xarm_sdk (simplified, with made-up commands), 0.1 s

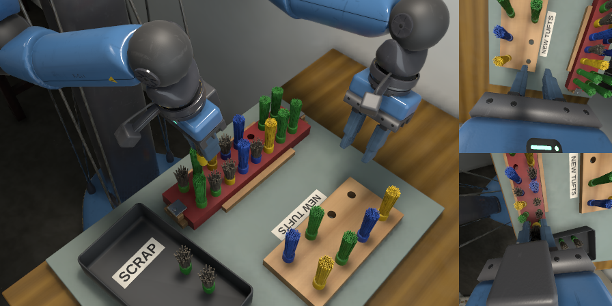R 346 -67 982, -1 25 -97, 100 4 0, 22. L 503 132 955, 1 -24 -97, -100 -4 0, 32. Base. Camera 717 -353 1549, -46 42 -78, 68 74 0
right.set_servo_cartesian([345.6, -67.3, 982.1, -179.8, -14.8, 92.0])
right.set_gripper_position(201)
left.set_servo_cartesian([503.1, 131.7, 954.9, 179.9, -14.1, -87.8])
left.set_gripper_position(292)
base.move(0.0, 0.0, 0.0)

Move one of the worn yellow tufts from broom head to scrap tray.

right.set_servo_cartesian([360.4, -117.2, 977.0, -179.9, -14.3, 92.0])
right.set_gripper_position(2)
left.set_servo_cartesian([551.3, 128.2, 954.6, 180.0, -14.1, -87.8])
left.set_gripper_position(287)
base.move(0.0, 0.1, 0.0)
